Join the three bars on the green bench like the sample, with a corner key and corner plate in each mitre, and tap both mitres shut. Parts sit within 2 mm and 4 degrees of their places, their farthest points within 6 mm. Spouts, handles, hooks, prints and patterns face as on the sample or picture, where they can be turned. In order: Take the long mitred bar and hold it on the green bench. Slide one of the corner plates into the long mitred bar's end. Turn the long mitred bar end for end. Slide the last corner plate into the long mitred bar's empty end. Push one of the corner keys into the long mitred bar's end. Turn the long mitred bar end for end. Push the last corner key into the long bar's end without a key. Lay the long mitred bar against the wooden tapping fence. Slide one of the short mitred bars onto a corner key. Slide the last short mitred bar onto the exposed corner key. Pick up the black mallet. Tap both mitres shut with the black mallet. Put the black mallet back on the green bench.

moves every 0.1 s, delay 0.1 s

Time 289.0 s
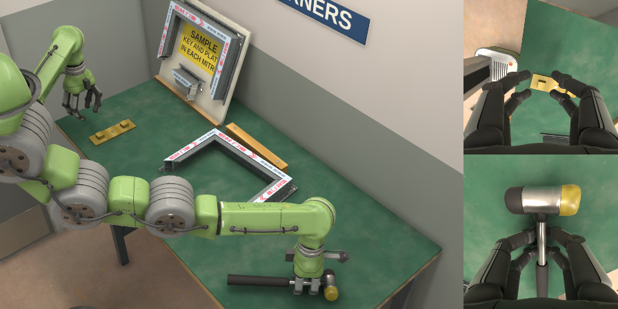C542 R543773434500600500495500400000t518495645i518504644m482506646r482497644e468693427 L385752581499600500561500579032t519524647i518476646m482476647r482524647e353711515

hold
R498498500
R497498500
hold
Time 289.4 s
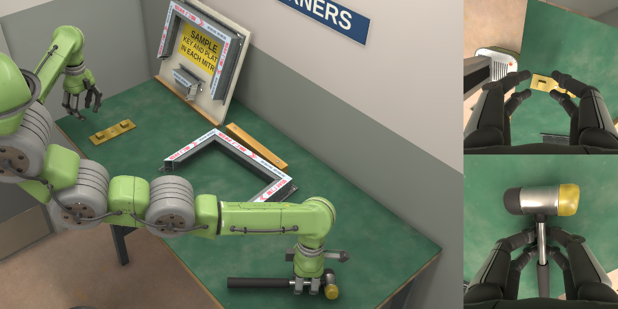C542 R543773434500600500495500400000t518495645i518504644m482506646r482497644e468693427 L385752581499600500561500579032t519524647i518476646m482476647r482524647e353711515

hold
R498498500
Rm500464475
R498499500t500517490i500477486m500473483r500523485
Rt500504498i500494498m500491496r500506497 L498500501
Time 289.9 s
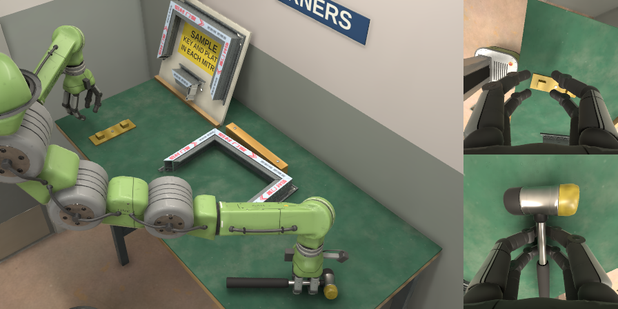C542 R543773434500600500495500400000t518495645i518504644m482506646r482497644e468693427 L385752581499600500561500579032t519524647i518476646m482476647r482524647e353711515

Rt500495501i500506502m500504500r500493502 L497500501
Rt500489501i500512502m500510500r500488501
R499499500t500485501i500517502m500516501r500483502
Rt500479501i500522501m500519501r500481501
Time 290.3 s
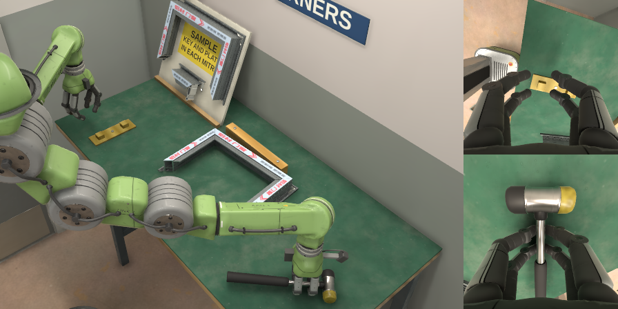C542 R543773434500600500495500400013t518485646i518514646m482514646r482486646e468693427 L385753582499600500561500579032t519524647i518476646m482476647r482524647e353711515

Rt500485500i500520499r500485500 L499500500
Rt500494500i500517499m500509500r500488500
Rt500501500i500507500m500505500r500492500
Ri500497501m500504500r500496500
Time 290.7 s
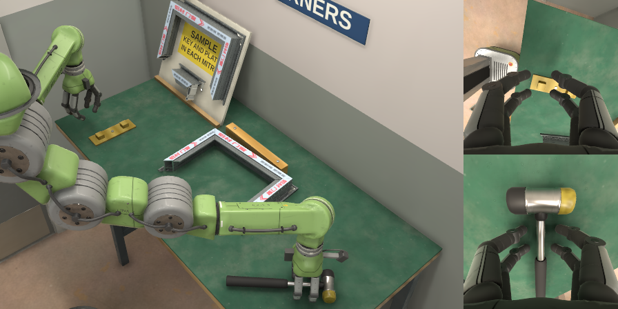C542 R543773434500600500495500400046t518471647i518533646m482526646r482472646e468693427 L385753582499600500561500579032t519524647i518476646m482476647r482524647e353711515

Ri500493501m500503500r500498500
Rr500500501
R498498500i500494500m500499500r500503500
R499489500
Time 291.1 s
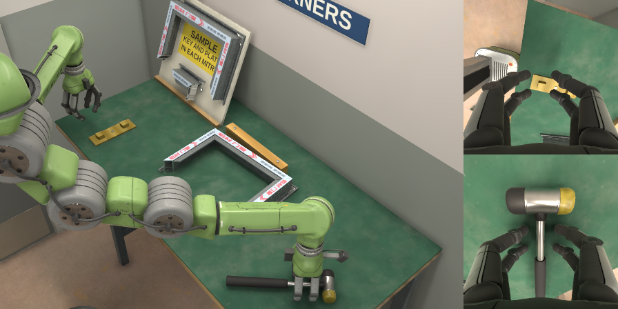C542 R543773434500600500495500400039t518473647i518528647m482529646r482470647e467693427 L385753582499600500561500579032t519524647i518476646m482476647r482524647e353711515

R499478500i500498500r500503500
R499468500i500500499m500499500
R498463499i500501500
R495461496
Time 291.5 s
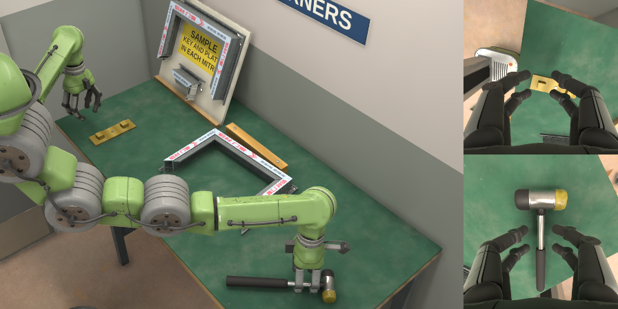C542 R543761434501600500495500400037t518473647i518526646m482528646r482473647e466691427 L385753582499600500561500579032t519524647i518476646m482476647r482524647e353711515

R490462493t500497500i500503500m500502500r500498500
R483464487t500492500i500509500m500508500r500492500
R479467483t500487500i500514500m500513500r500487500
R480475485t500487500i500514500m500513500r500486500
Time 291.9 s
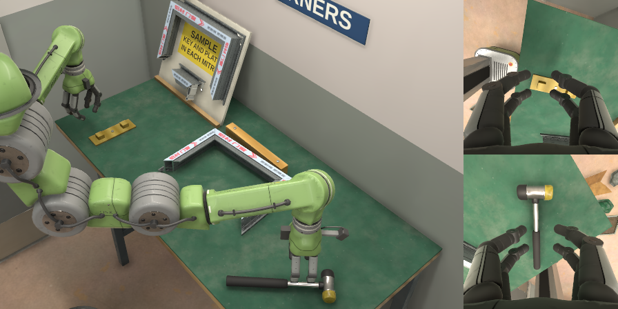C542 R538747430501600500495500400047t518468647i518531647m482531646r482469647e461689425 L385753582499600500561500579032t519524647i518476646m482476647r482524647e353711515

R486483489i500509500m500509500
R492492494
hold
R499500500
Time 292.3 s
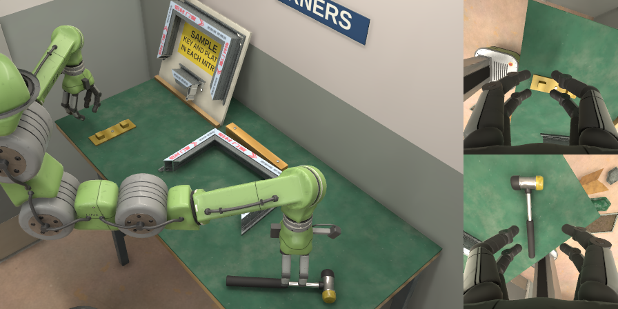C542 R533741426500600500495500400069t518457647i518542647m482542646r482457647e456688423 L385753582499600500561500579032t519524647i518476646m482476647r482524647e353711515

hold
hold
hold
L498499500
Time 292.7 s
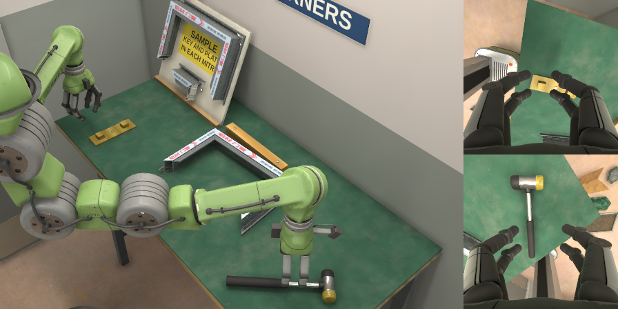C542 R533741427500600500495500400069t518457647i518542647m482542646r482457647e456687423 L385753582499600500561500579032t519524647i518476646m482476647r482524647e353711515

R498499499 L497500501
hold
L499500500
hold
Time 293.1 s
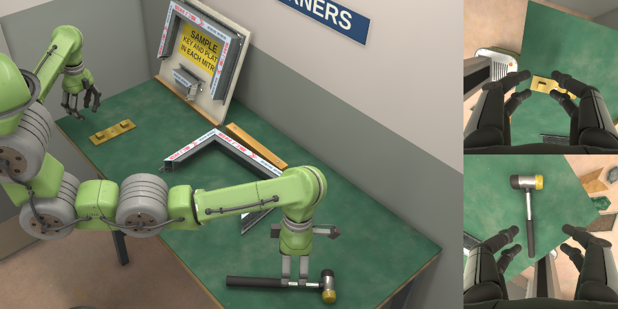C542 R533741426500600500495500400069t518457647i518542647m482542646r482457647e456687423 L384753582499600500561500579032t519524647i518476646m482476647r482524647e352711515

hold
hold
hold
R499499500
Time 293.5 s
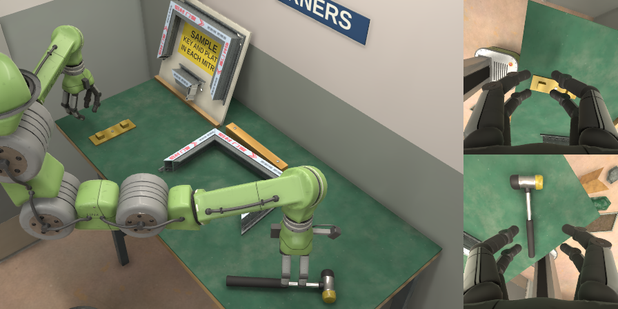C542 R533741426500600500495500400069t518457647i518542647m482542646r482457647e456687423 L384753582499600500561500579032t519524647i518476646m482476647r482524647e352711515

hold
hold
hold
hold
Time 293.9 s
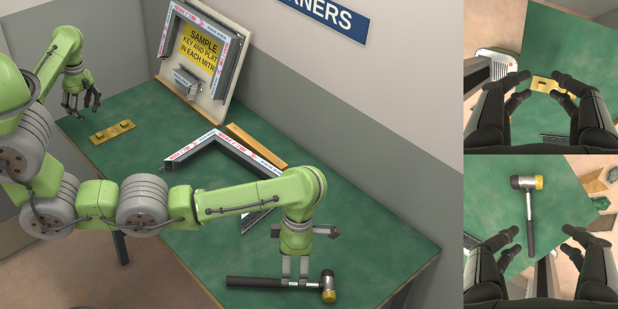C542 R533741426500600500495500400069t518457647i518542647m482542646r482457647e456687423 L384753582499600500561500579032t519524647i518476646m482476647r482524647e353711515

done
